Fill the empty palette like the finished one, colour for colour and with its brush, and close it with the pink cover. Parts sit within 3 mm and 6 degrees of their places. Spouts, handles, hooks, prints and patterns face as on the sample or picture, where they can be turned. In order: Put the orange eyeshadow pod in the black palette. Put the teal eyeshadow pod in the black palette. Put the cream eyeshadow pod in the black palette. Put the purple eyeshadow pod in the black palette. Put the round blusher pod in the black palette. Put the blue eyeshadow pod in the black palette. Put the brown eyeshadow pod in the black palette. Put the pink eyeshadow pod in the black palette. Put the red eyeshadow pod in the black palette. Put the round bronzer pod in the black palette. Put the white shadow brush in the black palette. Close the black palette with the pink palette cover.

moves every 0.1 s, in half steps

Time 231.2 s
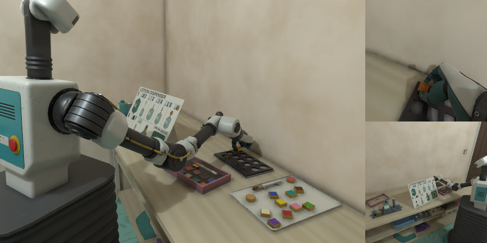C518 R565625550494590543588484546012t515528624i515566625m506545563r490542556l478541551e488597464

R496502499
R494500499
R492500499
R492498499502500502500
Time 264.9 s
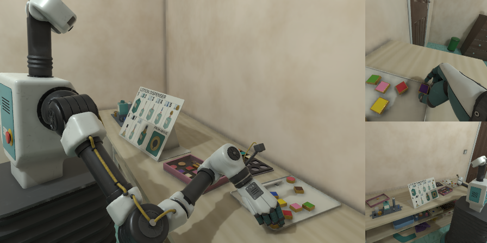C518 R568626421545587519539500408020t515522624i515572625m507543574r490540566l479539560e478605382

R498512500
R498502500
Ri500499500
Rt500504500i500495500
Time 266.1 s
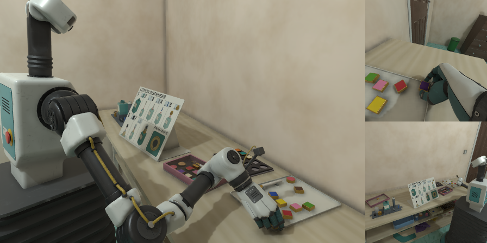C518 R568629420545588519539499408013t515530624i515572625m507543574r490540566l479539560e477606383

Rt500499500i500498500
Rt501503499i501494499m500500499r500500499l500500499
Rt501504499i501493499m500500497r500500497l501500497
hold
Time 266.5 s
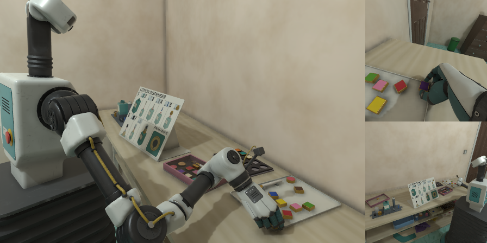C518 R568629420545588519539499408011t515530624i515570625m507543573r490540565l479539559e477606383

Rt500505499m500500497r500500497
Rm500500497r500500497l500500498
Rm500500497l500500498
Rm500500497r500500497l500500498
Rm500500497r500501498l500501498
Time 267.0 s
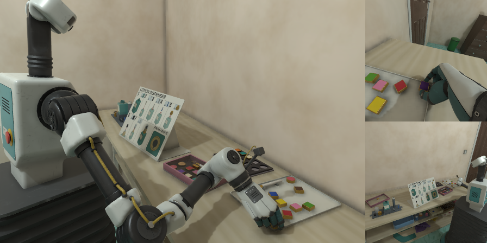C518 R568629420545588519539499408011t515530624i515570625m507543568r490540560l479539555e477606383

R498488502
R498474504
R500460516500494500500m500501499r500501499l500501499
R502456534498484500500
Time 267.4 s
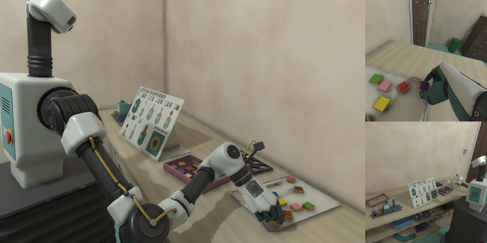C518 R568624422544588520542499409011t515530624i515570625m507544566r490541559l478541553e479605383

R505462555496474498500
R507474573496464498500
R508486582494460497500
R509490586494460497500
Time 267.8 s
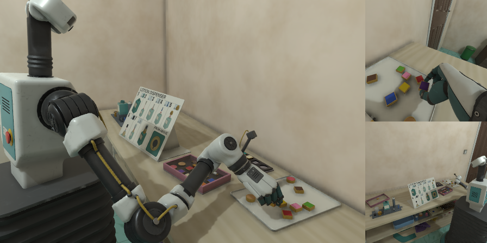C518 R570620437539588527563496422011t515530624i515570625m507544565r490542559l478541553e479610393

R509492586495460495500
R509490588497458496500
R507490586497460496500t500506499i500494499r499501499
R509490586496460498500t501507498i501492498m500500499l500500499
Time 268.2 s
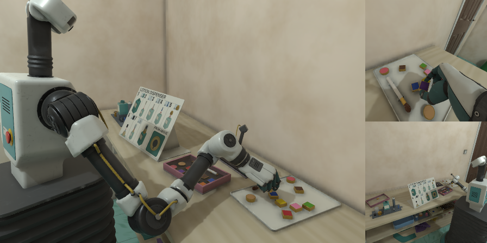C518 R572619455533588534582492443011t515530624i515570625m507544565r490542558l478541553e478614407

R509494586494460497500t501506499i501494499m500501498r499501498
R509494588494458497500t501505499i501495499m500500499r500500499
R507494586495458495500t500506498i500494499
R509494586497458496500t500508498i500492499
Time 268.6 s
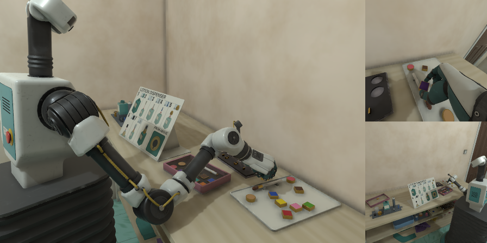C518 R574618473523589539595488469011t515530624i515569625m507544564r490542557l478541552e479615419

R509496586496460498500t500510497i501491498m500501499r500501499l500501499
R509496586496460498500t501511497i502489497
R509496588495460495500t501512497i502487497
R507498588495460495500t501513496m500500499
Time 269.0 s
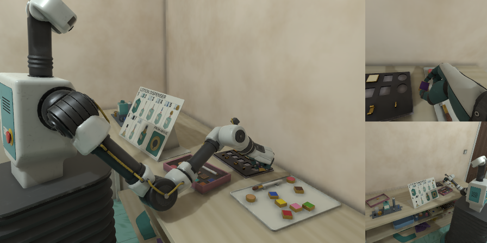C518 R576618491514590541599486497011t515531624i515569625m507545563r490543556l478542551e481612431

R507500588496460498500
R509500586496460498500
R509500586496460498500
R507500586495460495500
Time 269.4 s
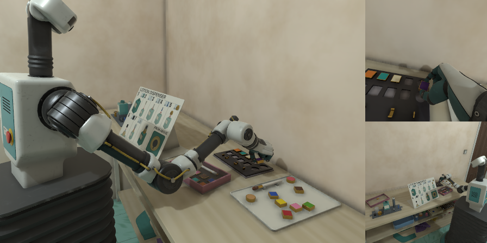C518 R577619507505591540596485522011t515531624i515569625m507545563r490543556l478542551e485605444

R508502580495464495500
R507504569496468498500
R504510549498476498500
R501514526498486498500
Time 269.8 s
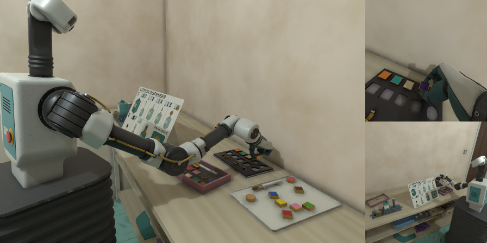C518 R579621521497592538588484544011t515531624i515569625m507545563r490543556l478542551e489595454

R497514510t501510497i502489497r500500499
R498504502500498500500t500505499i501493499
Rt500504499i500495499m500500501r500499500
Ri500495499r500500501l501499501
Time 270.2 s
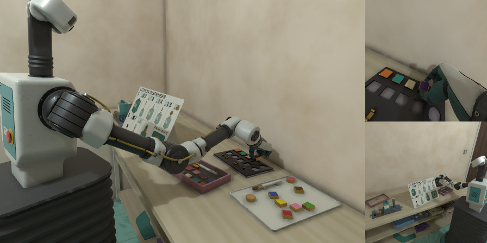C518 R579624522496593537587485547012t515530624i515569625m507545563r490543556l478542551e490593455

Rm500499502
Rr500500501
hold
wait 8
R496498498502502498500
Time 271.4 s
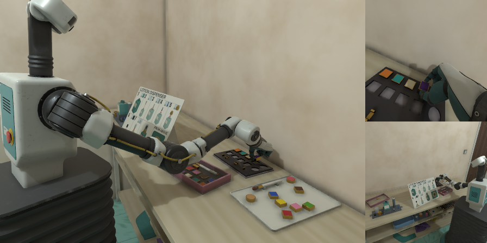C518 R579624522496593537587485547011t515530624i515569625m507544565r490542557l478541552e490593455

R494500497504504499500
R494504497
R496504499
R496504499500500498500
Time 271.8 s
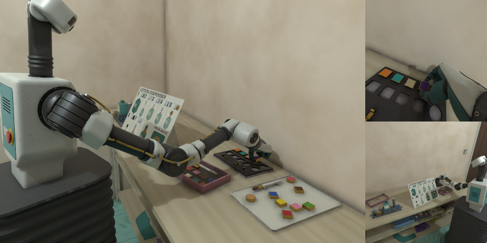C518 R579625522498592539588483545011t515530624i515569625m507544565r490542557l478541552e489595454

R496504499
R494502499
R492498501
R492496501500500502500
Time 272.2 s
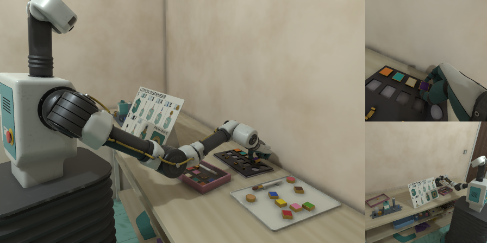C518 R578626522498592539588483545011t515530624i515569625m507544565r490542557l478541552e488596453

R492498499501500506500
R498498498504500515500
R502500498507500521500t500504499i501496499
R504500499509500525500t500501500i501498500
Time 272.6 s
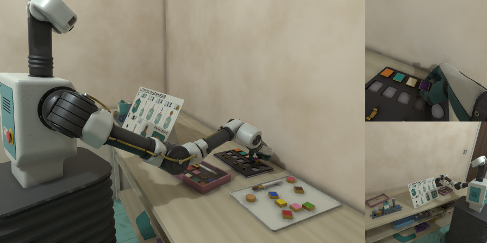C518 R578626522488590542589491544011t515531624i515570625m507544565r490542557l478541552e490593453

R502500496507500523500t500498500i500501500
R502500496504500515500t500496500i500503500
hold
hold
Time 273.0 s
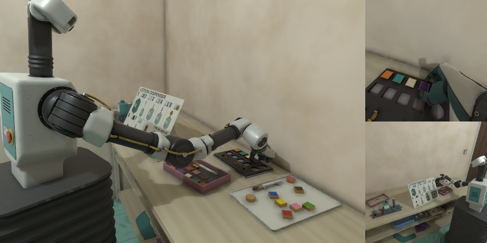C518 R579627522480587545590498544015t516528624i515573625m507544565r490542557l478541552e494588454

Ri500498500
hold
hold
Rt499498501
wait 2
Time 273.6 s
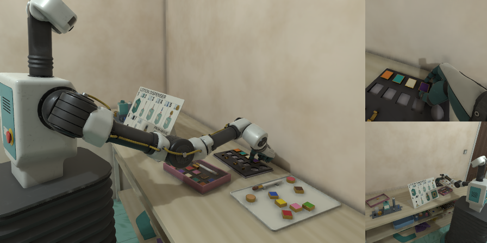C518 R579627522480587545590498544015t516527624i515571625m507544565r490542557l478541552e494588454

R498484498
R501470492500502500500t499492500i500504500m500500501r500500501l500500501
R511460477502512500500t499492500m500499505r500499504l500499504
R519464460502522500500t500494500m500500506
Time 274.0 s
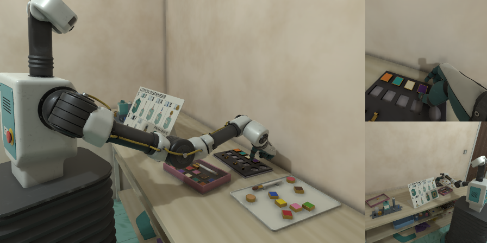C518 R580623520481587546591498541022t514521625i515573625m507544566r490542559l478541553e494588453

R529474445502532500500m500500506r500500504l500499502
R537480436504536501500m500500505r500501503l500500502
R541488433504538502500r500500502
R541490431504540502500r500500502
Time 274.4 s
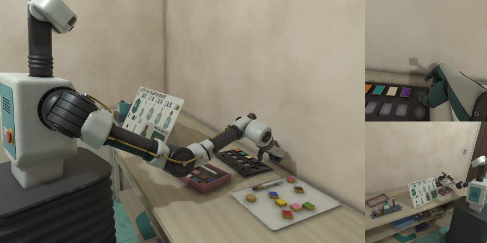C518 R588619508492586551598498519025t515519625i515575625m507543573r490542563l478540557e495592446

R539492432504540501500l500500502
R539494432502540500500r500500502
R539496434502538500500r500499501
R539498434502536500500r500499501l501500501
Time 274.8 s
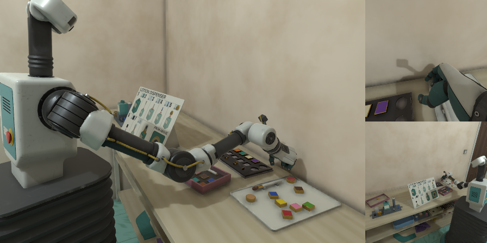C518 R597618494506585553600499491025t515519625i515575625m507543574r490542565l478540558e496594442

R532506444502532500500
R526508455502528500500r500499501l501499501
R516514472502518500500
R506514485502510500500
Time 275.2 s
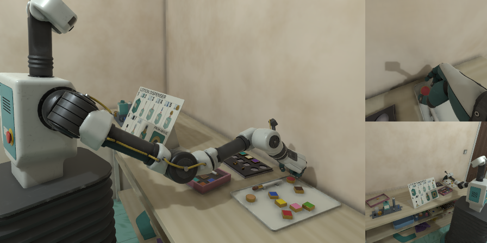C518 R604621485515584552596500472025t515519625i515575625m507543574r490540566l479539559e497593440

R499510494500504500500
hold
hold
hold
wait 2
